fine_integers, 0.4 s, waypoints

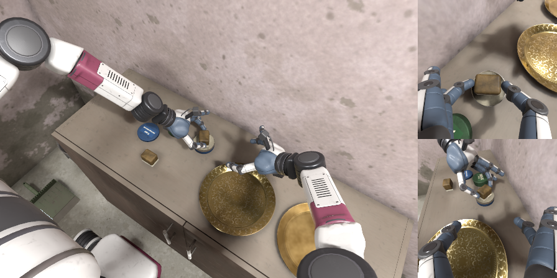R 639 -197 121, 14 77 -62, 99 -17 0, 98, tips 0 -58 145, 23 100 131, 0 57 147, -23 102 130. L 656 -36 57, 43 -55 -72, -83 -55 -7, 49, tips 0 35 145, 23 -88 140, 0 -32 146, -23 -84 143. Camera 231 -312 837, 46 27 -84, 55 -84 3
63937,-19667,12141,-18440,-15533,-8998,9784,0,-5845,14492,2303,10028,13127,0,5709,14685,-2303,10204,12952,65592,-3567,5731,23264,-12943,9942,4887,0,3499,14455,2303,-8838,14037,0,-3158,14648,-2303,-8379,14324

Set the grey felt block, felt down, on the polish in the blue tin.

63910,-19663,12143,-18443,-15531,-9003,9892,0,-5866,14484,2303,10252,12886,0,5746,14680,-2303,10228,12931,64065,-1183,10703,23266,-12944,9948,7497,0,4717,14459,2303,-10187,12963,0,-4558,14648,-2303,-9807,13326
